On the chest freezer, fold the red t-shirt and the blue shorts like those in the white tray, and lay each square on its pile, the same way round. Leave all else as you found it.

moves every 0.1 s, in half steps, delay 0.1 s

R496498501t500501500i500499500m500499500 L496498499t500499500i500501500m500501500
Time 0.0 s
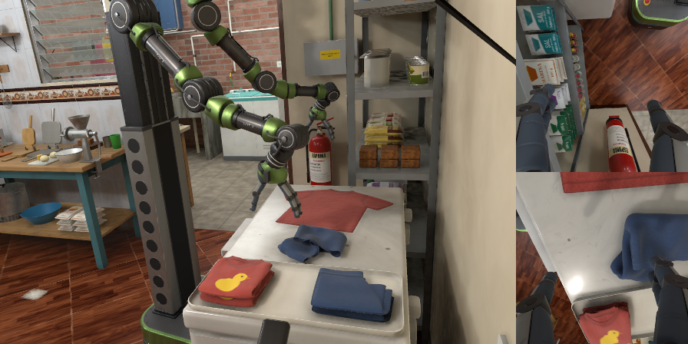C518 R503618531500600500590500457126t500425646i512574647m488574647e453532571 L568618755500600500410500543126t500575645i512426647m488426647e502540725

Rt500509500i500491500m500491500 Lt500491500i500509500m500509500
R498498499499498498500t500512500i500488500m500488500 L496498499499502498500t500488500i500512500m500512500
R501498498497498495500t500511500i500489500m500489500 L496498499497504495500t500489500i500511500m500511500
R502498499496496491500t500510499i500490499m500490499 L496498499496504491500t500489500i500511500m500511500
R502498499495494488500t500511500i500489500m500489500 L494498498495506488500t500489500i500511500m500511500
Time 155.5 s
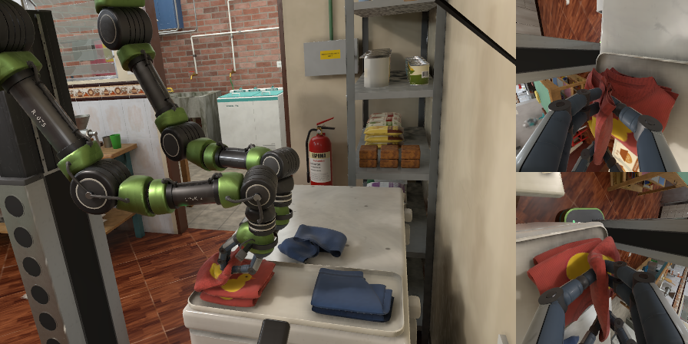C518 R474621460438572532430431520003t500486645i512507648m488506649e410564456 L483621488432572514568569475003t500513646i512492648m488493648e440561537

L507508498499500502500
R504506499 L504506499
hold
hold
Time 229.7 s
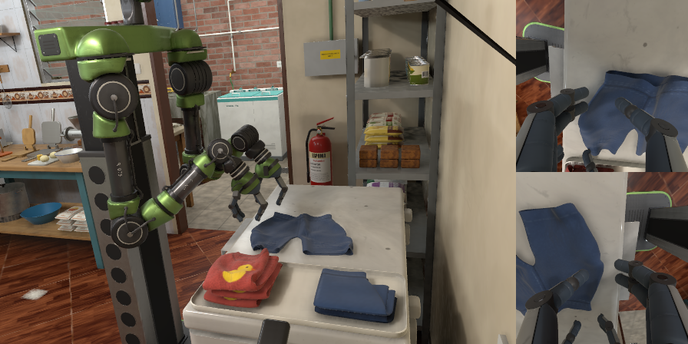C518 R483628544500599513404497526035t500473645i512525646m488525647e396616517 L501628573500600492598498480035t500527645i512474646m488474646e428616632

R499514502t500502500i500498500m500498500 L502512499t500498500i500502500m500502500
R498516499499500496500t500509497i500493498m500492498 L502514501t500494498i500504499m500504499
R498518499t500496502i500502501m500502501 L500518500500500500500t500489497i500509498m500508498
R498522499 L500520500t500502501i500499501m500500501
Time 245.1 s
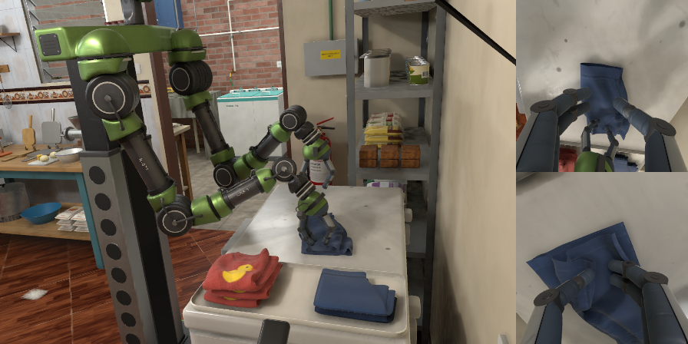C518 R534641522511599498412510547021t500480646i512518646m488518646e430612522 L541614566498600492598500479031t500524645i512477647m488477647e465611608

R505506497499500502500t500476498i500527499m500526499
R505506497501500502500t500490499i500523499m500522499
R504506495501500504500t500502501i500516500
R504506495t500508501i500497502m500497501
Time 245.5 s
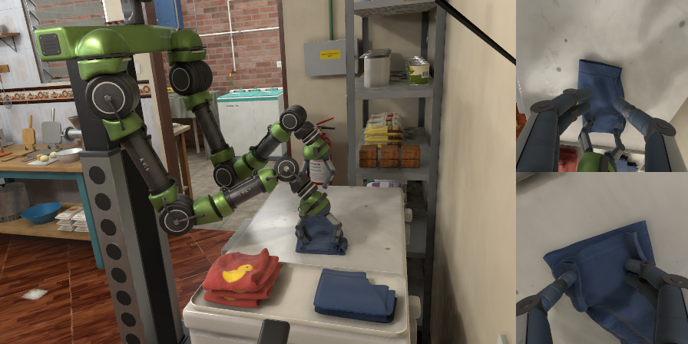C518 R536641521510599499412510547071t500454644i512542644m488542645e432612522 L541614566498600492598500479031t500524645i512477647m488477647e465611608

R504506495501500502500t500517499i500482501m500483500
R505506495t500525495i500472498m500473498
R506506493500500500500t500525494i500472497m500474497
R508504494500500500500t500516496i500481497m500481497
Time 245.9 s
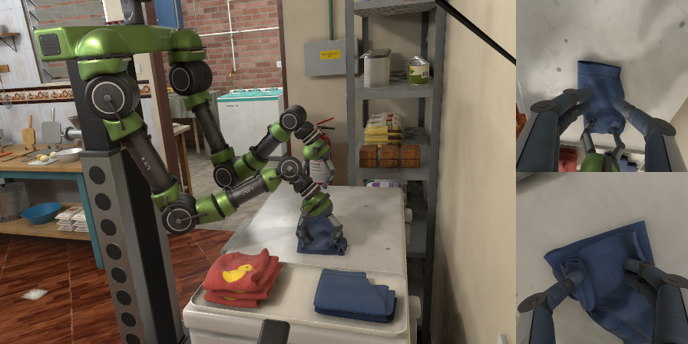C518 R537642521508600500412507547047t500470644i512534645m488533645e434611522 L540614566498600492598500479031t500524645i512477647m488477647e465611608

R505502495t500505500i500491500m500491500
R505500497t500499503i500496502
R505500497502500501500t500496503i500500502m500500502
Rt500496503i500500502m500500502
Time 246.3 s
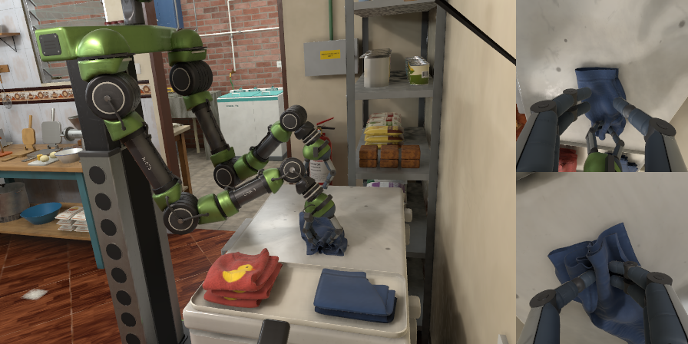C518 R538642520508600500412507547016t500483641i512517643m488517644e435611522 L541614566498600492598500479031t500524645i512477647m488477647e465611608

hold
R501502498t500497502i500501501m500501501
hold
Rt500497501i500501501
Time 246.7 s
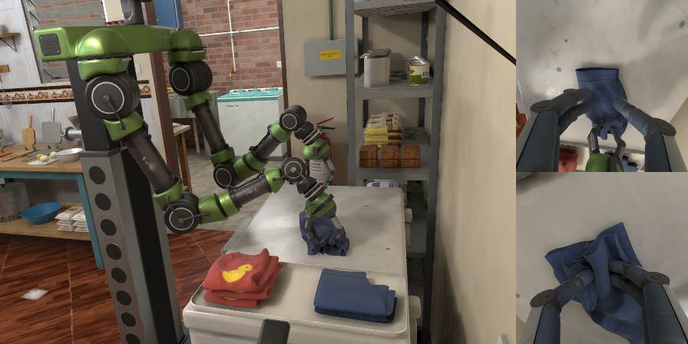C518 R539642520507600501412506547020t500480644i512517645m488518646e436610521 L541614566498600492598500479031t500524645i512477647m488477647e465611608

hold
Ri500501501
Rt500498501m500501501
R498504499499500502500t500498501
hold
R498506499
hold
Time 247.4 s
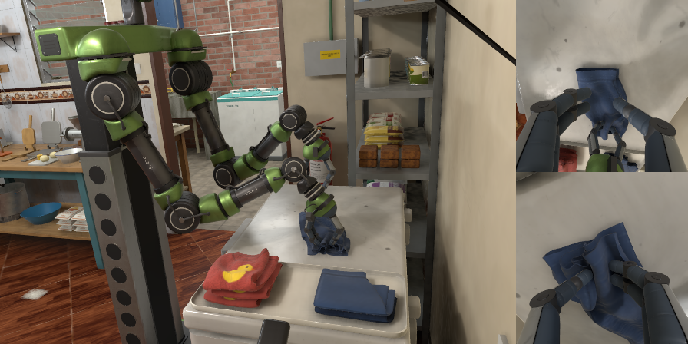C518 R539642520507600501412506547023t500478645i512518645m488519646e436610521 L541614566498600492598500479031t500524645i512477647m488477647e465611608

hold
Rt500478501
Rt500472502
Rt500475502
Rt500484502i500502501
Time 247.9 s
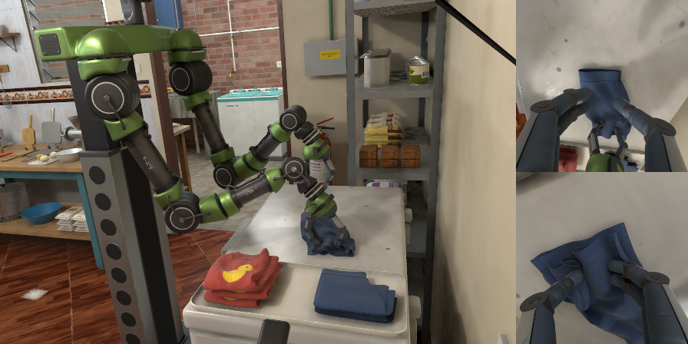C518 R539642520507600500412506547042t500459646i512518645m488518646e436610521 L540614566498600492598500479031t500524645i512477647m488477647e465611608

Rt500489501
Rt500489501
Rt500489500
Rt500489500
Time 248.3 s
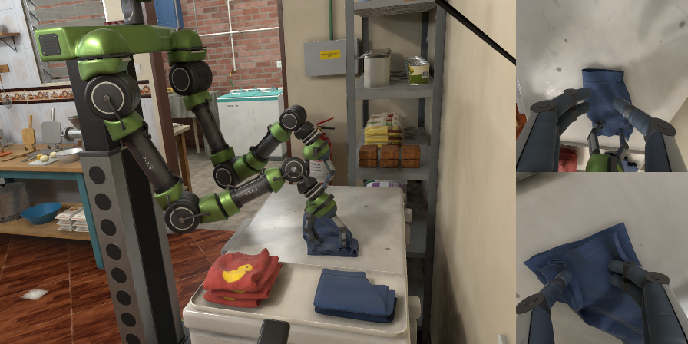C518 R539642520507600500412506547055t500445648i512518645m488518646e436610521 L540614566498600492598500479031t500524645i512477647m488477647e465611608

Rt500489499
Rt500489499
Rt500489498
Rt500490498
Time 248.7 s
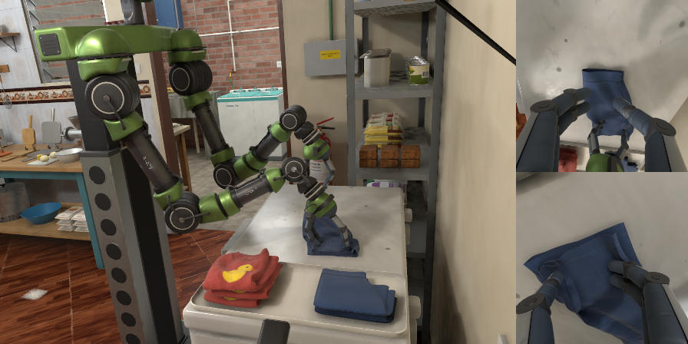C518 R539642520507600500412506547068t500433647i512518645m488518646e436610521 L541614566498600492598500479031t500524645i512477647m488477647e465611608

hold
Rt500497499
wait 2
Ri500515502m500514501
Ri500519503m500518503
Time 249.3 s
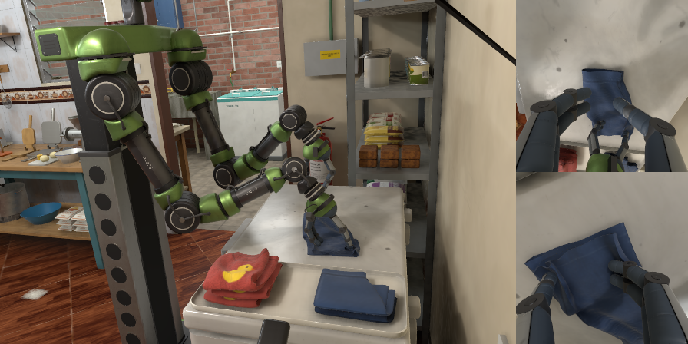C518 R539642520506600501412505547076t500425645i512518645m488518646e437610521 L541614566498600492598500479031t500524645i512477647m488477647e465611608

Ri500519503m500518503
Ri500519502m500518502
Ri500519501m500517500
Ri500518500m500516500
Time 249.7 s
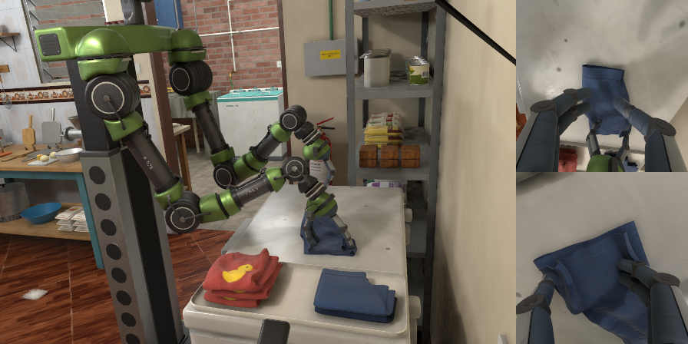C518 R539641520506600501412505547090t500425645i512532647m488533648e437610521 L541614566498600492598500479031t500524645i512477647m488477647e465611608

Ri500517500m500516499
hold
R496510499500500500500
hold
